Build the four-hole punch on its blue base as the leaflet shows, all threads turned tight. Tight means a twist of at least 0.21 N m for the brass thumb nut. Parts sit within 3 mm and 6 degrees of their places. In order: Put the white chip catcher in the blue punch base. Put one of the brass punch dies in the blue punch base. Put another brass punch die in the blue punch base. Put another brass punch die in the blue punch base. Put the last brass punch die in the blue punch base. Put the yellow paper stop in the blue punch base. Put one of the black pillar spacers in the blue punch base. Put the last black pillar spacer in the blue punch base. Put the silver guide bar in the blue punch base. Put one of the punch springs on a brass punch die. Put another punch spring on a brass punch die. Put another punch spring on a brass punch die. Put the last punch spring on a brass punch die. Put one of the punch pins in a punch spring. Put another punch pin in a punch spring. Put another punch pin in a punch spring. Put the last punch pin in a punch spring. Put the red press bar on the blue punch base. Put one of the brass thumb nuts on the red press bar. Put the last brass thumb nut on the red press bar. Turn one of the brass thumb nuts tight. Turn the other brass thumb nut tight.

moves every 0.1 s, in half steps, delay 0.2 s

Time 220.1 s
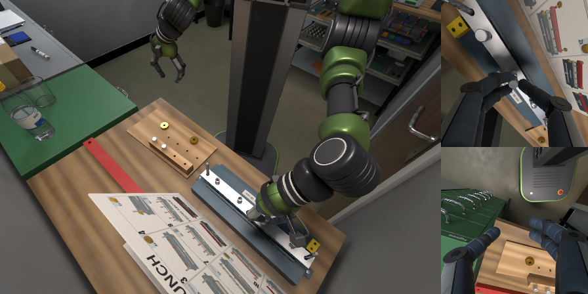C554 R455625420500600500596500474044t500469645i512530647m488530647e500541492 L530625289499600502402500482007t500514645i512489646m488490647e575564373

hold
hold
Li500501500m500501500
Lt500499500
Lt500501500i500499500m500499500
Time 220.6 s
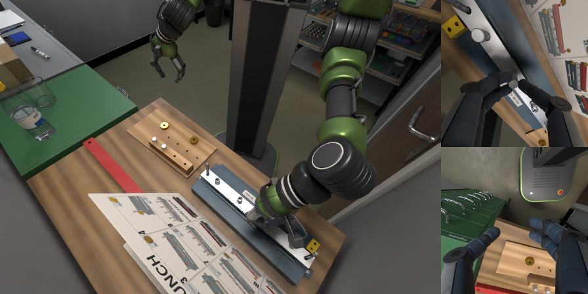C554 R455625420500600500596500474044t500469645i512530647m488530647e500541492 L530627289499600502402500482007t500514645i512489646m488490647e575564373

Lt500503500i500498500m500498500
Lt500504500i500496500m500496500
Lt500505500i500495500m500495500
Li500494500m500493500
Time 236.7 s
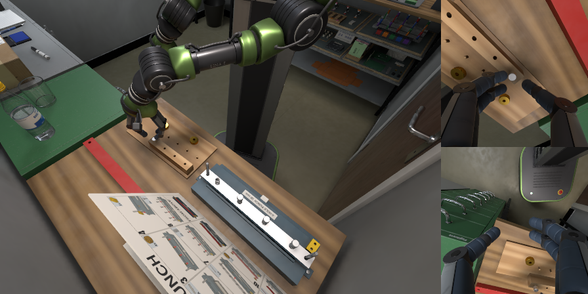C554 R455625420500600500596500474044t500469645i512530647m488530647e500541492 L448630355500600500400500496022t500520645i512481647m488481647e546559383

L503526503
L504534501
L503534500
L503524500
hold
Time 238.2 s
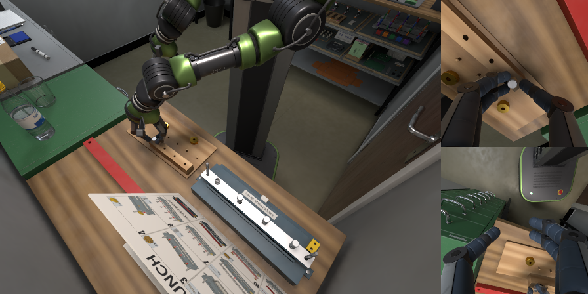C554 R455625420500600500596500474044t500469645i512530647m488530647e500541492 L448637355500600500400500496013t500516645i512485647m488486647e545558383

Lt500498499i500502499m500503499
Lt500497498i500503498m500503498
Lt500497498m500504498
L500490500t500494498i500505498m500505498
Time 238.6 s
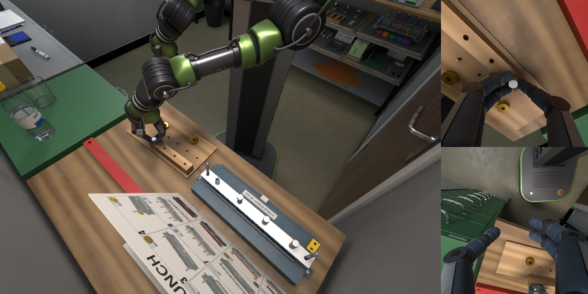C554 R455625420500600500596500474044t500469645i512530647m488530647e500541492 L448637355500600500400500496007t500513646i512489648m488489648e545558383

L500474500
L503456500
L503444500
L516442490500498500500
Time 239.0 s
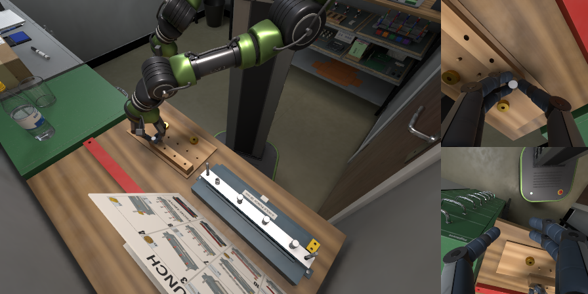C554 R455625420500600500596500474044t500469645i512530647m488530647e500541492 L448635355500600500400500496005t500512645i512489647m488490647e545558383

L539446471500492500500
L563450447500490500500
L579454426
L586456411500500500500
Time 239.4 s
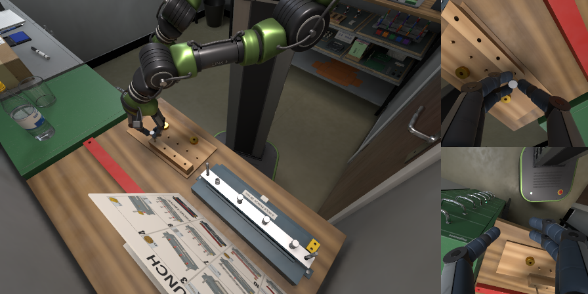C554 R455625420500600500596500474044t500469645i512530647m488530647e500541492 L449628354500600500400500496005t500512645i512489647m488490647e548560384

L586460399500512500500
L585464395500522500500
L585470395500530500500
L593474404499526499500
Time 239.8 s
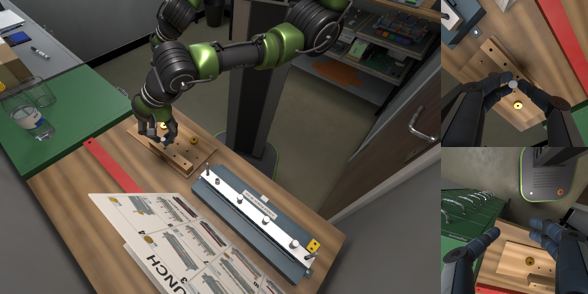C554 R455625420500600500596500474044t500469645i512530647m488530647e500541492 L463619340499600500400499494005t500512645i512489647m488490647e557562382

L606478416
L618484435500502500500
L628488451501488499500
L618496466501480499500
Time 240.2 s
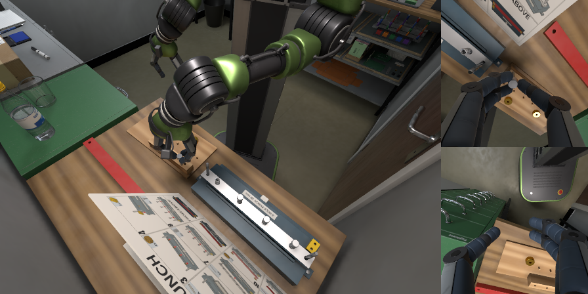C554 R455625420500600500596500474044t500469645i512530647m488530647e500541492 L475615325500600500400500507005t500512645i512489647m488490647e561563378

L592508480500480497500
L560514489499484499500
L531510495
hold
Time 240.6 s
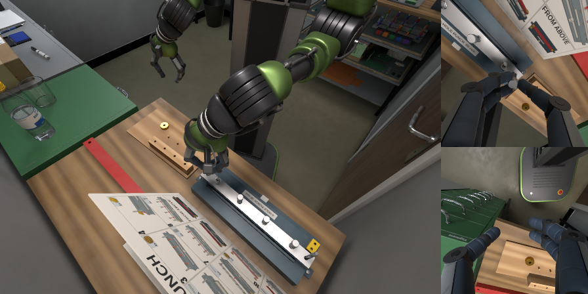C554 R455625420500600500596500474044t500469645i512530647m488530647e500541492 L496614317500600501400500500005t500512645i512489647m488490647e570565382

hold
hold
L501500501
hold
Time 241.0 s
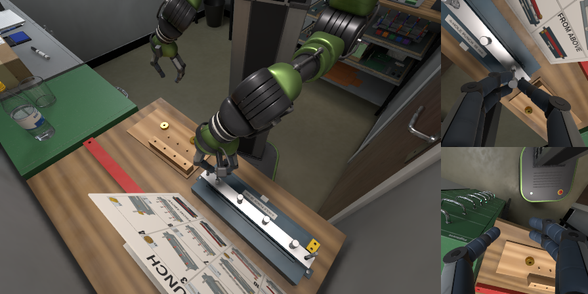C554 R455625420500600500596500474044t500469645i512530647m488530647e500541492 L500616316500600500400500496005t500512645i512489647m488490647e572566383

hold
hold
L500500503
hold
hold
L501500501
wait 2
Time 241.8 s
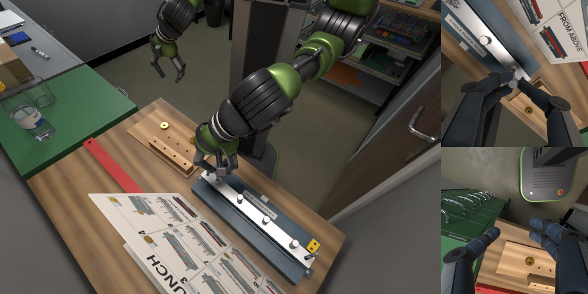C554 R455625420500600500596500474044t500469645i512530647m488530647e500541492 L500616316500600500400500496005t500512645i512489647m488490647e572566384

L501506501
L501514501
L501520501
L501522501
L501528501
L501532501
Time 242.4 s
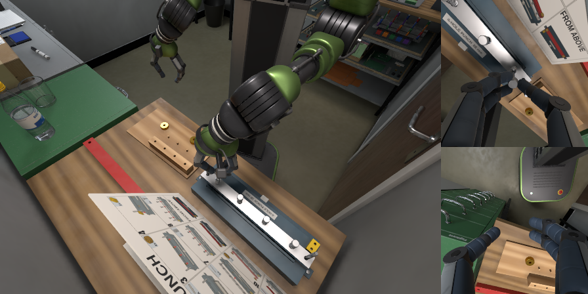C554 R455625420500600500596500474044t500469645i512530647m488530647e500541492 L500617316500600500400500496005t500512645i512489647m488490647e572566384

L501534501
L501532501
L501528501
L501522501
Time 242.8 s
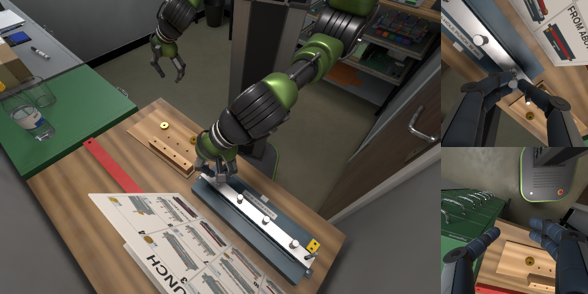C554 R455625420500600500596500474044t500469645i512530647m488530647e500541492 L500623316500600500400500496005t500512645i512489647m488490647e572566384

L501514501
hold
hold
hold
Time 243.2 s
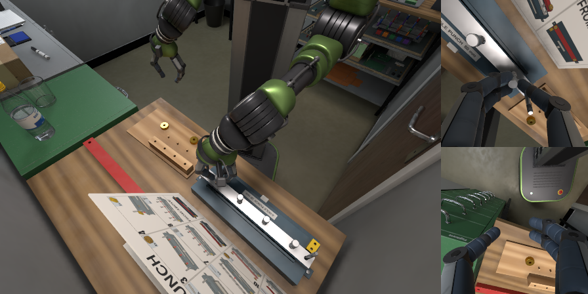C554 R455625420500600500596500474044t500469645i512530647m488530647e500541492 L500627316500600500400500496005t500512645i512489647m488490647e572566384

hold
Lt500497499i500503499m500502499
Lt500501500i500501500m500501500
Lt500502500i500498500m500498500
Lt500503500i500497500m500497500
Lt500503500i500496500m500496500
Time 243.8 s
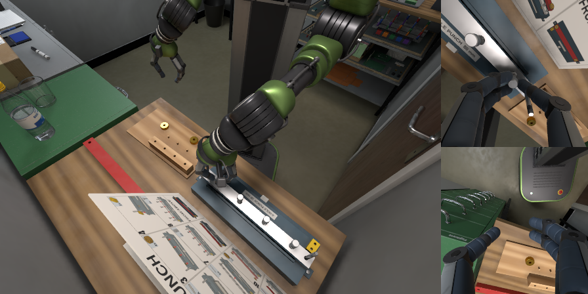C554 R455625420500600500596500474044t500469645i512530647m488530647e500541492 L500627317500600500400500496006t500513645i512489647m488490647e572566384

Lt500506500i500493500m500491500
Lt500504500m500493500
Lt500503500
hold
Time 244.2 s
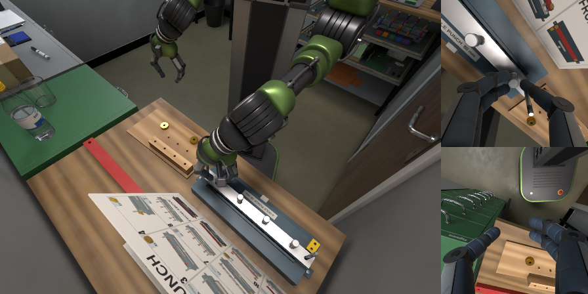C554 R455625420500600500596500474044t500469645i512530647m488530647e500541492 L500627317500600500400500496017t500518645i512484647m488484647e572566384

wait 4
L500498500
hold
hold
hold
R496498482500494500500t500498500i500502500m500502500 L504478501
R489496460499486499500 L514458503501500501500
R481498426499474499500 L549448510506504500500
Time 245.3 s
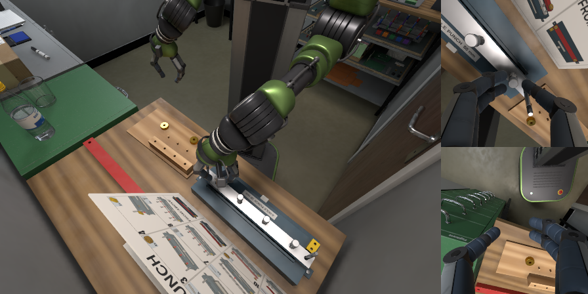C554 R455625420500600500596500474044t500469645i512530647m488530647e500541492 L500627316500600500400500496022t500520645i512481647m488481647e572566384

R474500402499464496500 L587454524507508499500
R469504382499454496500 L614470542507512496500
R465508375499446496500 L622488562504516493500
R461510374497440497500 L618504581500522492500
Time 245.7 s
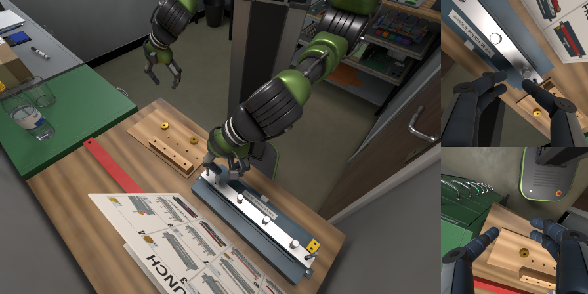C554 R452625410501600500599499485047t500467645i512532647m488532647e498547486 L506620318500600502400500497022t500520645i512481647m488481647e575566386

R456512375499438499500 L609516595496526493500
R453510375497436500500 L601524606496528499500
R449510376499438501500 L592526606496528501500
R446508376497442503500 L578526589497526506500
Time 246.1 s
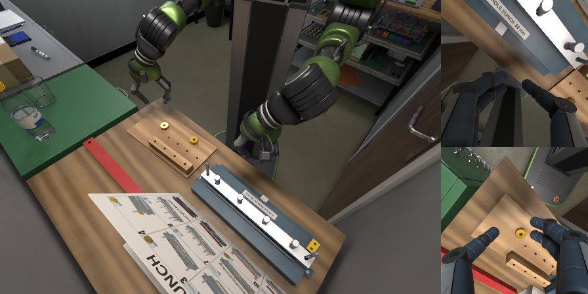C554 R445627387504600501598496521047t500467645i512532647m488532647e494556471 L527620331504600502401504510022t500520645i512481647m488481647e585567401

R445506378499448504500 L560524567499520507500
R443506376497456506500 L538518541500512506500
R443504376497462506500
R445504375497466503500
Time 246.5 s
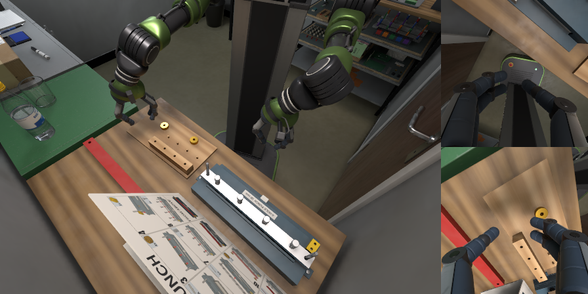C554 R437629367503600501586497551047t500467645i512532647m488532647e489563454 L540624345501600499403501524022t500520645i512481647m488481647e593564418

R446504376497468503500
R448504378497472503500
R452506385497476503500
R462510406499482501500
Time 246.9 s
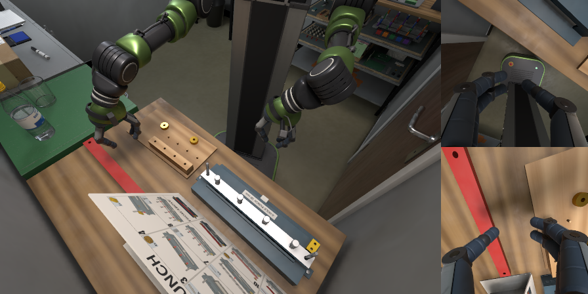C554 R428630346501600501574499567047t500467645i512532647m488532647e480567437 L541625346500600500403500525022t500520645i512481647m488481647e593563421

R474514433499488501500
R485512462
hold
hold
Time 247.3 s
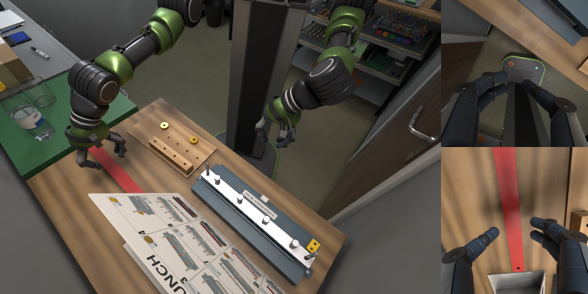C554 R421632331500600500567500574047t500467645i512532647m488532647e473566422 L541625346500600500403500525022t500520645i512481647m488481647e593563421

hold
hold
hold
hold
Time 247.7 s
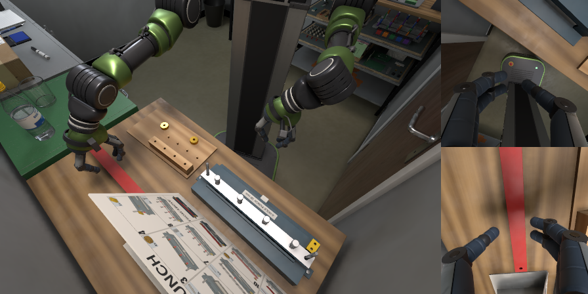C554 R421633330499600500567500574047t500467645i512532647m488532647e472566420 L541625347500600500403500525022t500520645i512481647m488481647e594563421

hold
hold
R501498504
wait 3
R500514503
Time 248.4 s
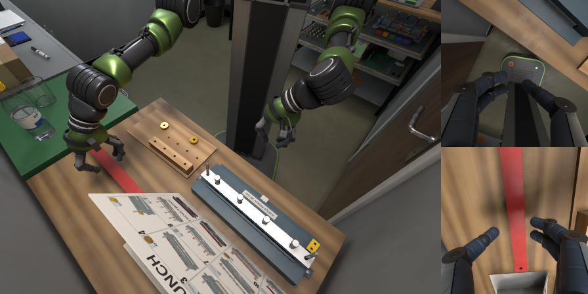C554 R421633330499600500567501574047t500467645i512532647m488532647e472566420 L541625347500600500403500525022t500520645i512481647m488481647e593563421

R500530503
R500552503
R501564501
R501560501
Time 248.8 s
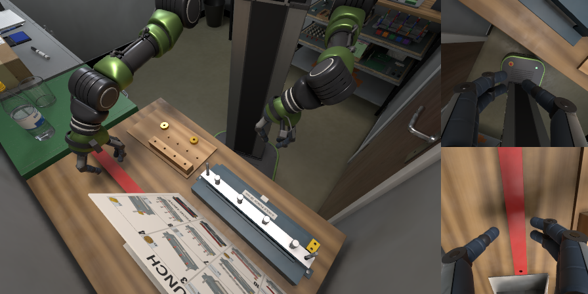C554 R421636330500600500567500574047t500467645i512532647m488532647e472566420 L541625347500600500403500525022t500520645i512481647m488481647e593563421

R501548501
R501530501
hold
hold
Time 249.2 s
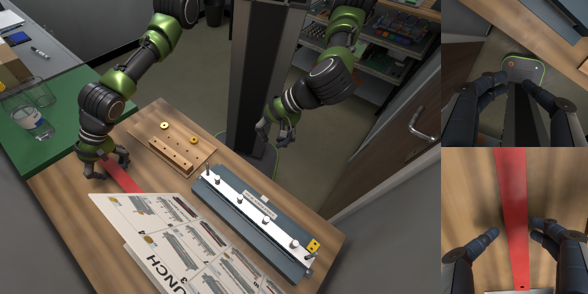C554 R421644330500600500567500574047t500467645i512532647m488532647e471566418 L541625346500600500403500525022t500520645i512481647m488481647e593563421

hold
hold
Rt500504500i500495500m500495500
hold
Rt500504500i500495500m500495500
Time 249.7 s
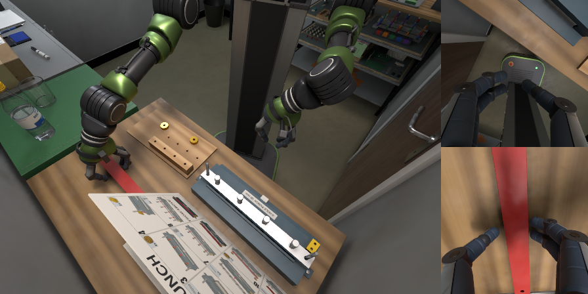C554 R421646330499600500567501574047t500467645i512532647m488532647e470566417 L541625347500600500403500525022t500520645i512481647m488481647e593563421

Rt500504500i500495500m500495500
Rt500504500i500500501m500499500
Rt500504501i500501500
Rt500504501i500501500
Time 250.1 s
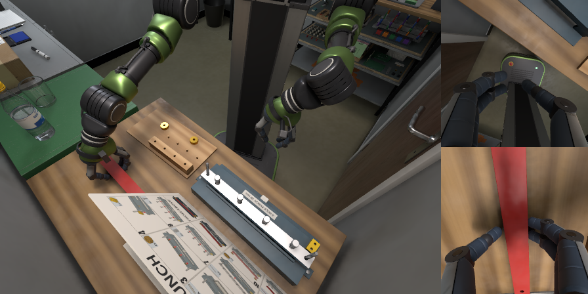C554 R421646330500600500567500574038t500472645i512527647m488527647e471566417 L541625347500600500403500525022t500520645i512481647m488481647e593563421

Rt500505500
Rt500506500
Rt500509497i500493498m500493498
Rt500525489i500479494m500478493
Rt500538476i500466486m500465485
R500490503t500541472i500463484m500462483
R500474503i500463483m500462482
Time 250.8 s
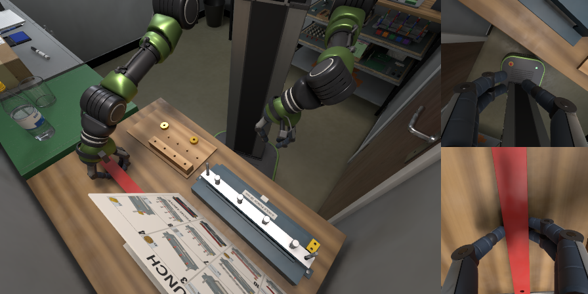C554 R421646330499600500567501574031t500479645i512527646m488527647e470566417 L541625346500600500403500525022t500520645i512481647m488481647e593563421

R503456506t500539474m500461482
R508442514i500462483
R522424529
R540406544501500499500
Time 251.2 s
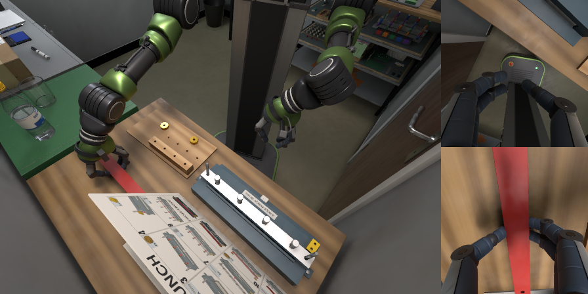C554 R421644331500600500567500574028t500481644i512527646m488527646e471566418 L541625346500600500403500525022t500520645i512481647m488481647e594563421

R562394549501502499500
R580392539501504499500
R597400517501504499500
R609414489501504499500 L501500501
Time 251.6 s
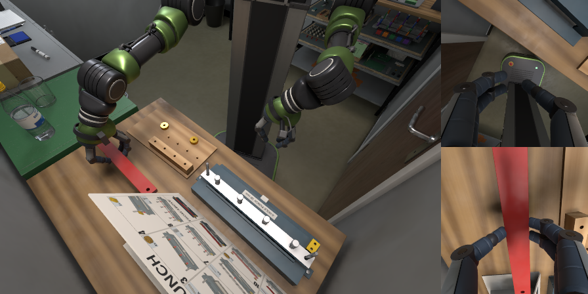C554 R424633335500600500567500574028t500481644i512527646m488527646e475567427 L541625346500600500403500525022t500520645i512481647m488481647e594563421

R618432463501504499500
R622448442501506499500
R624464429
R624474424
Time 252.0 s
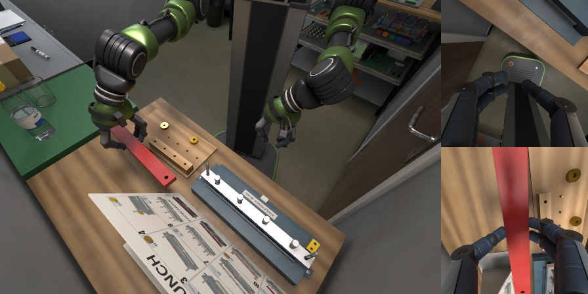C554 R442617336500600501569500573028t500481644i512527646m488527646e478567432 L541625347500600500403500525022t500520645i512481647m488481647e593563421

R625482422500502497500
R625486422
R627488424500500497500
R627490427501498499500
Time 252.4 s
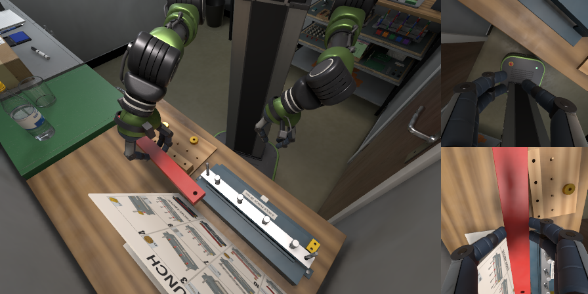C554 R462612324500600501570499571028t500481644i512527646m488527646e477566422 L541625346500600500403500525022t500520645i512481647m488481647e594563421

R628492428t500539476
R630494432501498499500
R631494436
R632494441500496497500
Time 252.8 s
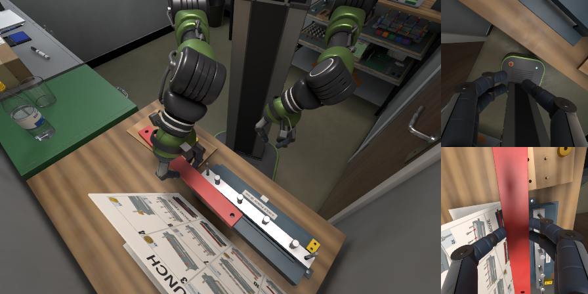C554 R480612313501600502570498571028t500481644i512527646m488527646e481564408 L541625346500600500403500525022t500520645i512481647m488481647e594563421

R635494446
R635494452499494499500
R622498462
R595508474500496500500
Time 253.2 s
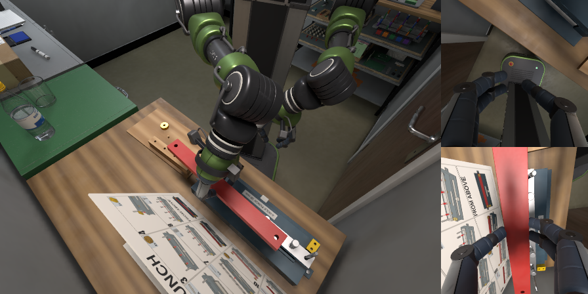C554 R504612301502600503569497572028t500481644i512527646m488527646e489559395 L541625346500600500403500525022t500520645i512481647m488481647e594563421

R561512485
hold
R511500500
hold
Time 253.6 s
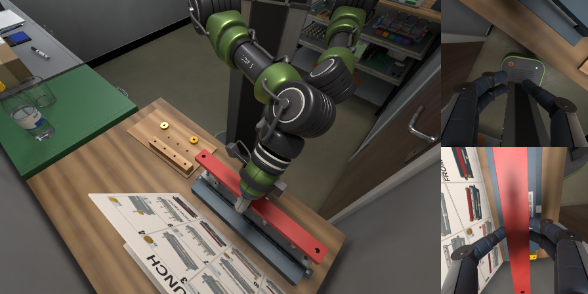C554 R521613296501600503567497574028t500481644i512527646m488527646e497553386 L541625346500600500403500525022t500520645i512481647m488481647e594563421

R500494503499498499500
hold
hold
R497498503501500499500
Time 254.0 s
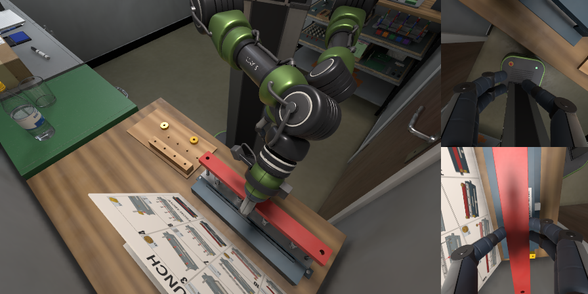C554 R523614295501600503567497574028t500481644i512527646m488527646e498553386 L541625346500600500403500525022t500520645i512481647m488481647e594563421

R496502504
R496506504
R497506503
R497506503
